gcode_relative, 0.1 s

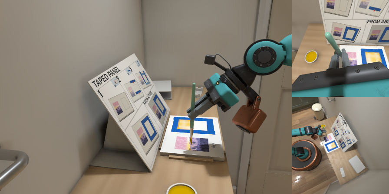R 450 288 146, 54 51 -67, 77 -63 13, 10. Camera 94 714 409, 75 -56 -36, -61 -79 -6

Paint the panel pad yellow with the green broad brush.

G91 G1 X14.0 Y-19.4 Z-0.1 A-0.4 B0.4 C-2.1 S0.0
